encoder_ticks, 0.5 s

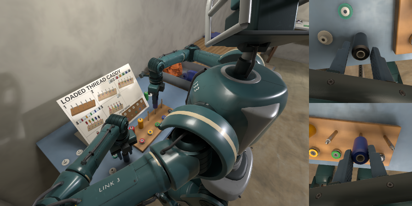R joints 80 30 -82 117 84 -96 67, 367 -69 133, 0 1 -100, 32 -95 -1, 27. L joints 77 67 -96 134 73 -81 48, 308 238 59, 0 0 -100, -36 -93 0, 37. Torso joints 400. Base. Camera 13 424 656, 44 -60 -67, -81 -59 0
2959,2391,1113,3376,3000,959,2813,27,2921,2812,953,3578,2883,1130,2592,37,400,0,0,2048

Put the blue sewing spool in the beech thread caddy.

2909,2392,1052,3356,2923,1023,2797,19,2922,2811,953,3577,2883,1130,2591,37,400,0,0,2048
